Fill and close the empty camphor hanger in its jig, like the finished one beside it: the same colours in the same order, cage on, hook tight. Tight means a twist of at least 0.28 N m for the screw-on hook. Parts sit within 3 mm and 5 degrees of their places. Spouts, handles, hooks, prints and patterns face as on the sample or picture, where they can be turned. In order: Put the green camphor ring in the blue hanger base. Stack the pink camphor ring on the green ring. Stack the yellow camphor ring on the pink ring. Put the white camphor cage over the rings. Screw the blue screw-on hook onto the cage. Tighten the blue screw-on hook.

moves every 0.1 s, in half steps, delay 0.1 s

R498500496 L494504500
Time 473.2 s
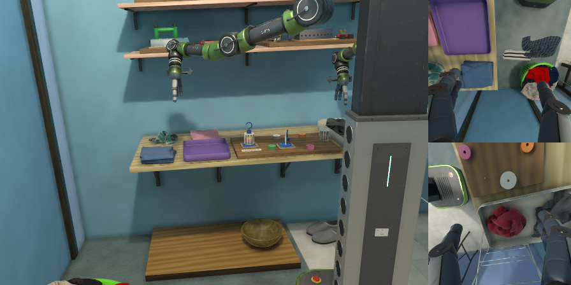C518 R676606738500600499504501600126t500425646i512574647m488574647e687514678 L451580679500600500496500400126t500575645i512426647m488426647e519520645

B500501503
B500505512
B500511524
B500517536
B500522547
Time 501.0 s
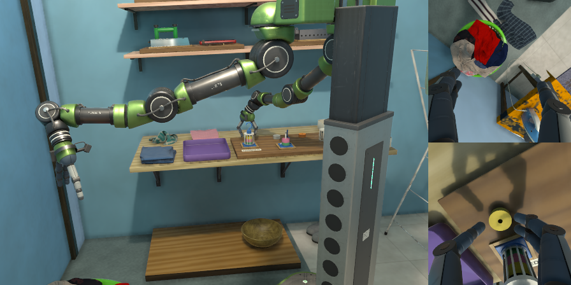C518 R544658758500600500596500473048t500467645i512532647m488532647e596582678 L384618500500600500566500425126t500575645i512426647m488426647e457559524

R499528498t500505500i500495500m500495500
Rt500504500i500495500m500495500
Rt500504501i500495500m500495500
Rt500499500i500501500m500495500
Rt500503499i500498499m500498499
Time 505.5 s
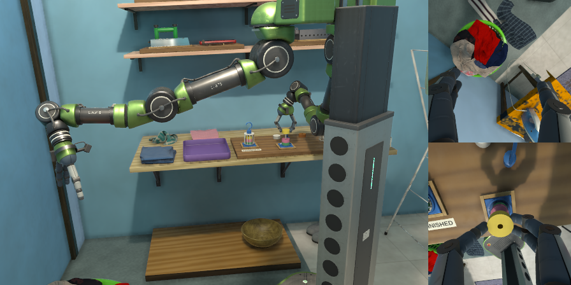C518 R595642723502600501600498502035t500473645i512526646m488526646e622615643 L384618500500600500566500425126t500575645i512426647m488426647e457559524

R498552501t500507499i500493499m500494499
R497546499t500502500i500498500m500498500
R497534499t500499500i500501500m500501500
Rt500498500i500502500m500502500
Rt500497500i500503500m500503500
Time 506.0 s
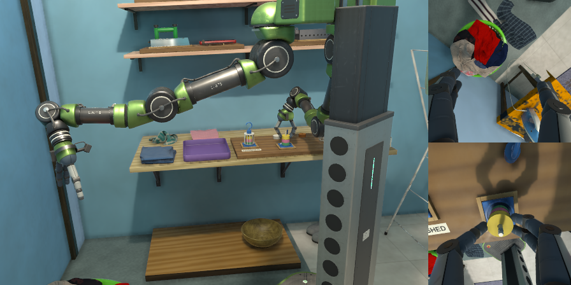C518 R595650723502600501600498502039t500471645i512528647m488527647e623616640 L384618500500600500566500425126t500575645i512426647m488426647e457559524

Rt500497500i500503500m500503500
R496504502i500503500m500504500
hold
Rt500499500
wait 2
Rt500499501
R498500501
Rt500499500
hold
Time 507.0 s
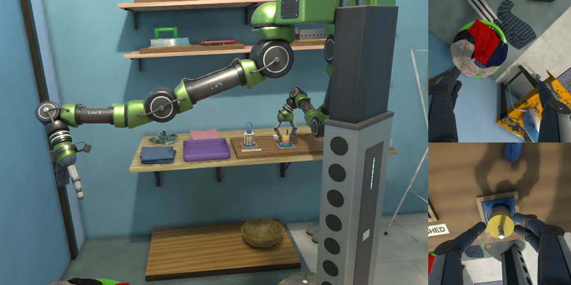C518 R595650724502600501600498502047t500467646i512531647m488532647e623616640 L384618500500600500566500425126t500575645i512426647m488426647e457559524

hold
hold
R497484499504496498500t500492500i500509500m500508500
R499464498512490497500t500490500i500511500m500510500
R507440497532472489500
R517428495553454481500
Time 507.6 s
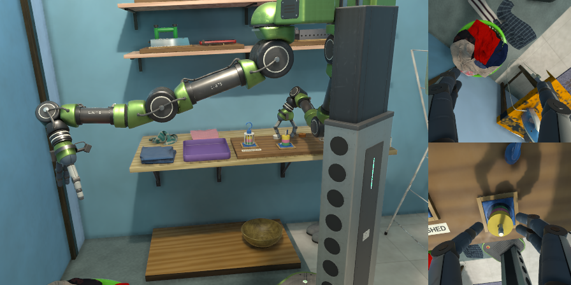C518 R595648724502600503600497503059t500461645i512538647m488537647e623616640 L384617500500600500566500425126t500575645i512426647m488426647e457559524

R535430496567436473500
R550442497575426467500
R565462500575420461500m500501500
R569478500573416457500
R570492502571410452500
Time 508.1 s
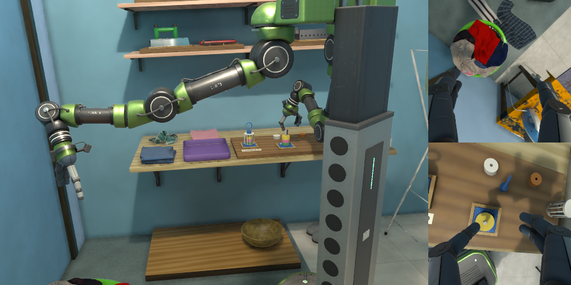C518 R603635724509588546589473535067t500457645i512542647m488541647e624619628 L384618500500600500566500425126t500575645i512426647m488426647e457559524

R570502502567408447500
R569508504561406443500
R565508506555406439500
R564510509549404435500
R562510514544402433500
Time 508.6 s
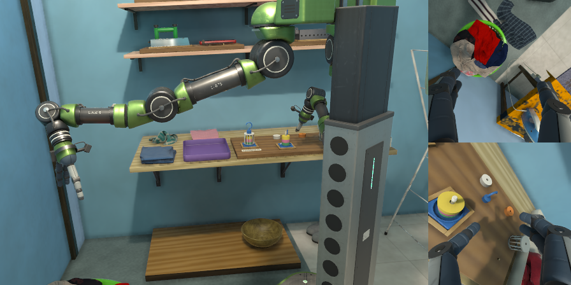C518 R618634726491556582535424555067t500457645i512542647m488542647e628622609 L384618500500600500566500425126t500575645i512426647m488426647e457559524

R561510516538402428500
R560510521531402427500
R559508523526402425500
R559506528519402423500
R558506531511404420500
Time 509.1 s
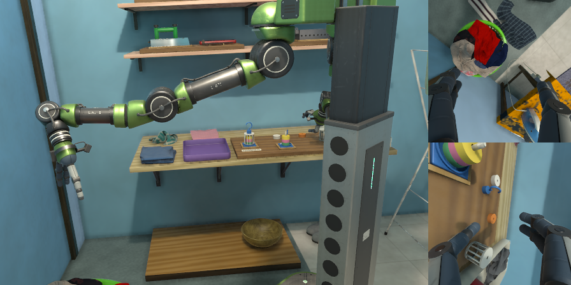C518 R630635729460548578463414534067t500457645i512542647m488542647e629622614 L384618500500600500566500425126t500575645i512426647m488426647e457559524

R557504535505404418500
R554504538501406418500
R551502542495406418500
R550504544488408417500
R550504549482410414500
